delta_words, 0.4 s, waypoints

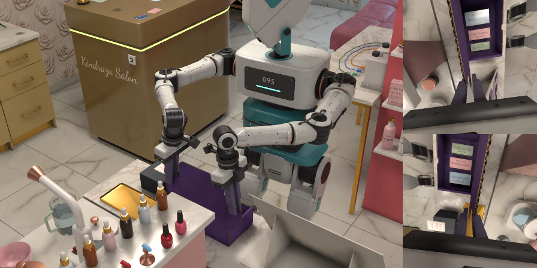R -147 1049 1375, -11 99 8, -62 0 -79, 13. L 65 1050 1208, 11 99 -9, 62 0 79, 15. Base. Camera 1233, -2 53 84, 100 4 0

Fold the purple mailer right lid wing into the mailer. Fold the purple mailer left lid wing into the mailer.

R right 0 tipaway 0 close 13 L right 0 close 15 B500500500
